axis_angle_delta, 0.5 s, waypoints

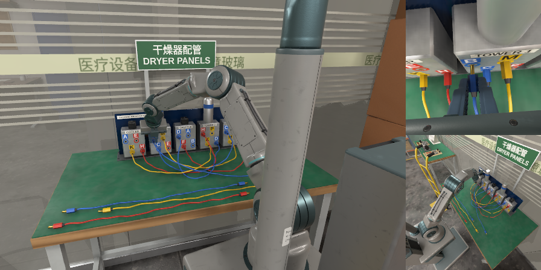R 754 153 105, 51 -6 -86, -13 -99 -1, 14. Camera -305 373 535, 85 -38 -36, -41 -91 1

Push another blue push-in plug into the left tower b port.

position: 2.1 -0.3 0.0; gripper: 0.0
